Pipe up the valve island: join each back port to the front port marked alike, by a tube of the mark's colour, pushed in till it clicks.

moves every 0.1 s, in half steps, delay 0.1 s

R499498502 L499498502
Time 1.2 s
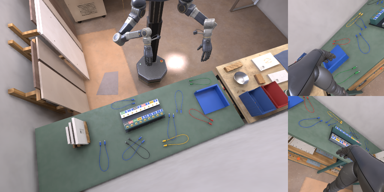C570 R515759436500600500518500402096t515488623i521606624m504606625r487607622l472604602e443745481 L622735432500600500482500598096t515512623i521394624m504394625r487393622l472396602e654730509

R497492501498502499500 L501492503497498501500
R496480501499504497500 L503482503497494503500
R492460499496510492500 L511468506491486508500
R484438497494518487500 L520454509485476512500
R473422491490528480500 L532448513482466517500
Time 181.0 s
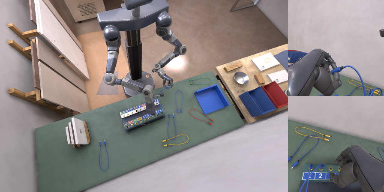C570 R524775321534594505502505400014t515526624i515568625m506543574r490540566l479539560e430734371 L556773366506538408421559519000t517465606i519444607m506455563r490457556l478458550e589763469

R505434589516482449500e434540530 L499528502504498509500
R527452598517482448500e459550535 L499510502
R545472603518482446500e477566542 L499502502
R556492603518482446500e495580552
R557508594516484449500e507580556
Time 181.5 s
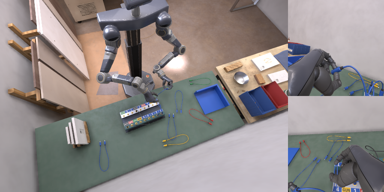C570 R534762349571565526523514404014t515526624i515568625m506543574r490540566l479539560e418750382 L557777366505540408419555520000t517465606i519444607m506455563r490457556l478458550e588764470

R550522581513488459500e512570554
R538526561509490471500
R523524537505494482500
R508518518503498490500
hold
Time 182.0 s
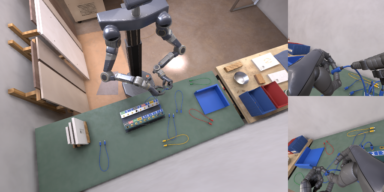C570 R544767363582544536534514407014t515526624i515568625m506543574r490540566l479539560e420762392 L557777366505540408419555520000t517465606i519444607m506455563r490457556l478458550e588764469

R497502501
hold
hold
R502504505
R509508509
R515510510
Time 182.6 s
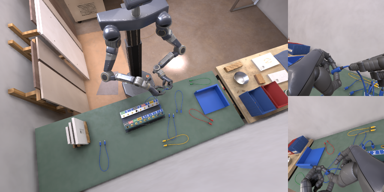C570 R545768364583543536534514407014t515526624i515568625m506543574r490540566l479539560e421764394 L556777366505540408419555520000t517465606i519444607m506455563r490457556l478458550e588764469

R517510511500498500500
R515510510
R513508509500500500500
R510506507
R506506506
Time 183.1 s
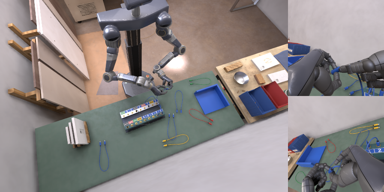C570 R550770366582543537534514407014t515526624i515568625m506543574r490540566l479539560e424765394 L557777366505540408419555520000t517465606i519444607m506455563r490457556l478458550e588764469

R503502504
Rm500501501
hold
hold
Rt500504500i500496500
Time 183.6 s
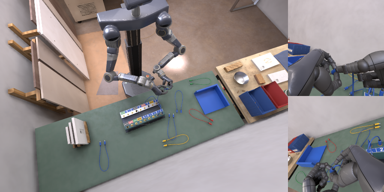C570 R551771366582543537534514407014t515526624i515568625m506544574r490540566l479539560e425766394 L557777366505540408419555520000t518465606i519444607m506455563r490457556l478458550e588764469

R499498502
Ri500496500
R499500502t500503500i500496500
Rt500503500i500496500
Ri500495500
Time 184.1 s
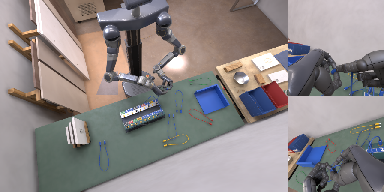C570 R551771367582543537534514407008t515531624i515563625m506544574r490540566l479539560e426766394 L557777366505540408419555520000t518465606i519444607m506455563r490457556l478458550e588764469

Rt500503500i501495500m500499500
Rt500503500i501495500
Rt500503500
Rt500503501i500501500
R496500503t500503501i500501500
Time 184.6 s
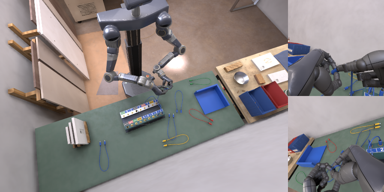C570 R551771367582543537534514407000t515535624i516558626m506543574r490540566l479539560e426766394 L557777366505540408419555520000t518465606i519444607m506455563r490457556l478458550e588764469

Rt500503499i500494498
Rt500506497i501489497m500500497r500500497l500500497
Rt500505498i501490498l501500497 Lt504485492
Ri501492498m500500497r500500497
Rm500500497r500500497l501501497
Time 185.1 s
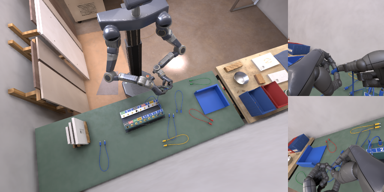C570 R551771366582543537534514407000t515536624i516556626m506543571r490540563l479539557e426766394 L556777366505540408419555520001t519465606i519444607m506455563r490457556l478458550e588764470

Rt501507498i502492497m500500497r500500497
Rt501508498i502490497m500500497
Rt501509497i502489496m500500497r500501497l500500498
Rt501510497i502488496m500500497l500500498
Rt501511496i502487495m500500497
Rt500510497i501488496m500500497r499501498l500501498 Lt501490495i501510494
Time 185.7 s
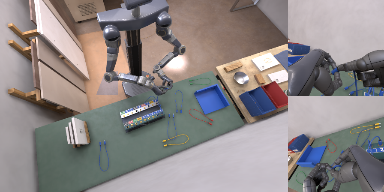C570 R551771367582543537534514407000t515537624i517555626m506543567r490541559l479540553e426766394 L557777366505540408419555520001t519465606i519444607m506455563r490457556l478458550e588764470

Rm500501498 Lt500498499i500503499
Rt500509497i501489496m500501498 Lt500501500i500499500
Rt501508498i502490497r500501499l500501499 Lt500502500i500498500
Rt501506498i502492497r500502499 Lt501504501i500497500
Rt501504499i501494498m500500501r500501500l500500501 Lt501505501i500494500m500500501r500500501l500500501
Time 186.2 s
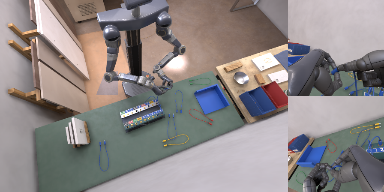C570 R551771367582543537534514407000t515537624i516555626m506544563r490541557l478541552e426766394 L556777366505540408419555520003t519467606i518442607m506455563r490457556l478458550e588764470

Rm500500503r500500502l501499502 Lt499509501i499491500m500501505r500502504l500502504
Rt500504499i500495499m500499504r500499503l501499503 Lt498504499m500502507r500501503l501503504
Rm500499504r500499503 Lt498502499m500502508r500502506l501501503
Rr500499503l500499502 Lm500500506l501502503
Rt501503499i501496498m500500502l500499502 Li500500501m500499504r500500504l501502503
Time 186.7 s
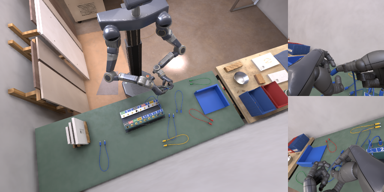C570 R551771367582543537534514407000t515536625i516555626m506544567r490542559l479541554e426766394 L557777366505540408419555520014t518474606i518433607m506457570r490459560l478460554e588764469

Ri501496499m500500502r500500502 Lr500500503
Rm500500502r500500502l501500502 L498500504m500500502l500500502
Rt500504499i500497499m500500502 L500498513m500500501r500500502
L501496523r500500502
L504496531l500499501
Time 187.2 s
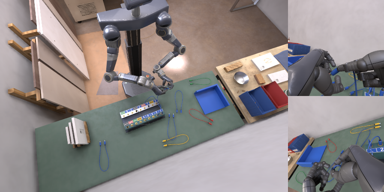C570 R551771367582543537534514407000t515535624i516555626m506543570r490541563l479540557e426766394 L557776367505540408419555520014t517474606i518433608m506457574r490459565l479462558e589764470

Rt500503499m500500501 L504498536
Rt501504499i501496499 L504498531l500499501
Ri501495499 L502498522
Rt501506499i501494498m500500499
Rt501505499m500500498r500500499l500500499
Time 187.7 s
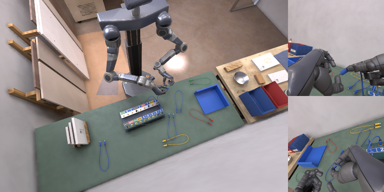C570 R551771367582543537534514407000t515536624i516555626m506543571r490541563l479540557e426766394 L558776375505540408419555520014t517474606i518433608m506457574r490459566l478461559e592761475

Rt500504499i500495498
Ri500496499
hold
R494498499t500503499m500500501r500500501l500500501 L497496501
R485492494499502502500i501496499 L499484502
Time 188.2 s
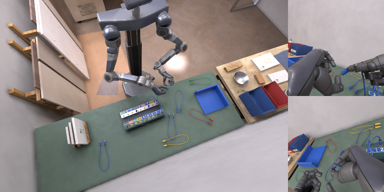C570 R551771367582543537534514407000t515536625i516555626m506543570r490541562l479540556e425766394 L558776375505540408419555520014t517474606i518433608m506457574r490459566l478461559e592761475

R469486486499504506500m500500502e487486486 L502466501501498503500e511488501
R445480471495506513500r500500501 L506440501503496506500
R422478456491508520500i500497499 L514418503506494510500
R404482446490512527500l501500501e455466483 L528402503508492515500
R393488441490516531500e451458481 L541394504507488517500
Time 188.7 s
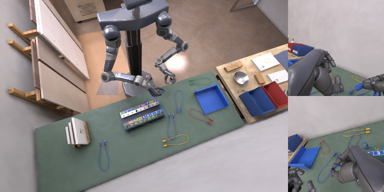C570 R540767360579552531528514405000t515535625i516555626m506543571r490541563l478540557e419762392 L561763375505543410416550519014t517474606i518433608m506457574r490459566l478461559e594759476

R390498439488516535500m500500501e454458484 L554398506508488518500e507490495
R392508438487516536500r500499501e458462489 L564406507508488518500e515482490
R395520437488516535500e463466494 L575412508508488520500e522474489
R398532441488516535500e466472500 L582420508508488520500e527466492
R404548446488516535500e475484505 L588428509508488520500e530458498
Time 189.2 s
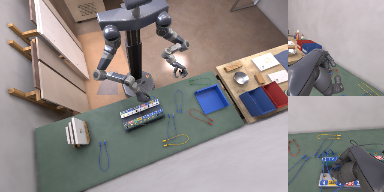C570 R510769342562577513509509401000t514535625i516555626m506543572r490540564l479540558e405752390 L578737377506551414406533513014t517474606i518433608m506457574r490459566l478461559e597756473

R418562454490514531500e485496508 L595436510509486521500e529456504
R439574465491510525500e493508512 L601444511509486521500e527458510
R459578478493508517500e501518514 L605452511508488520500e524460515
R478570490497504510500e509522514 L607460512508488520500e520464518
R490554497498502504500e510518512 L604470513508488518500e515468515
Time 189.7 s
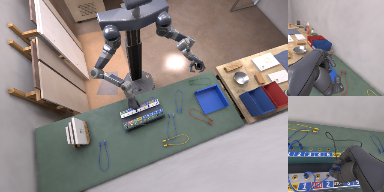C570 R490787330541591500496501400000t514535624i516555626m506543572r490540565l479540558e400752394 L605720379505560420401513504014t517474606i518433608m506457574r490459566l478461559e605743473

R496534500 L594482511506490514500e510478515
R497520501 L577494509504494509500e506488514
L551500507502496505500
L525504504
L508504502500498500500
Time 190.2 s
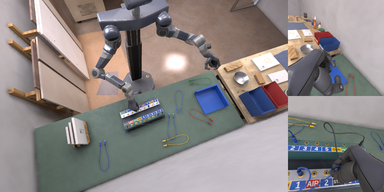C570 R489796329539592499495501400000t514535624i516555626m506543572r490540565l479540558e401755396 L630717382502564423400500497014t517474606i518433608m506457574r490459566l478461559e607738477

L499500502
hold
hold
R501500503498500504500
R505500503498500508500
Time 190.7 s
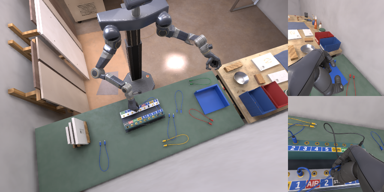C570 R489796329539592499495500400000t514535624i516555626m506543572r490540565l479540558e401755396 L631717382503564424400500496014t517474606i518433608m506457574r490459566l478461559e607738477

R511502501496500512500
R513504500494500515500
R514504503495500513500
R512504504495500509500
R505506503497500505500
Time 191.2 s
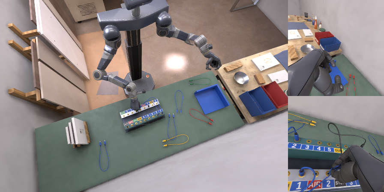C570 R493797329528596494496495400000t514535624i516555626m506543572r490540565l479540558e407755391 L631717382503564424400500496014t517474606i518433608m506457574r490459566l478461559e607738477

R503506504
hold
hold
R497500501
hold
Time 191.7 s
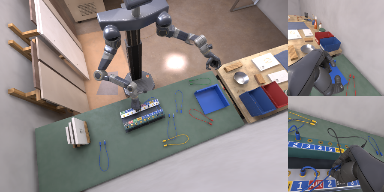C570 R494797330527596494496495400000t514535624i516555626m506543572r490540565l479540558e407755391 L630717382503564424400500496014t517474606i518433608m506457574r490459566l478461559e607738477

hold
hold
hold
R497502501
R498506499
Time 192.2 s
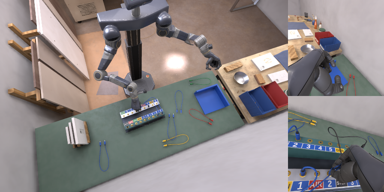C570 R494797329527596494496495400000t514535624i516555626m506543572r490540565l479540558e407755391 L631717382503564424400500496014t517474606i518433608m506457574r490459566l478461559e607738477

R498510499
R497512501499500502500
R496514503500500504500
R496518503501500507500
R496522503501500507500
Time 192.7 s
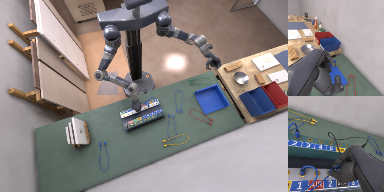C570 R494800329525597494496495400000t515536624i516555626m506543572r490540565l479540558e408755391 L631717382503564424400500496014t517474606i518433608m506457574r490459566l478461559e607738477

R496524503e509500496
Re506500497
Rt500503500i501495499
Rt500504499i501494498m500500499r500500499l500500499
Rm500500498r500501498
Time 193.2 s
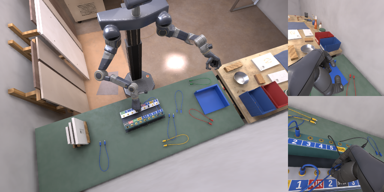C570 R494800329523597493497494400000t515536624i516556626m506543572r490540564l479540558e409755390 L631717382503564423400500496014t517474606i518433608m506457574r490459566l478461559e607738477

R495520504
Rt500503500i501495499
Rt500506499i501492498m500500499l500500499
Rt500508498i501489497m500500497r500500498l500500498
Rt500507498i501490497r500500497
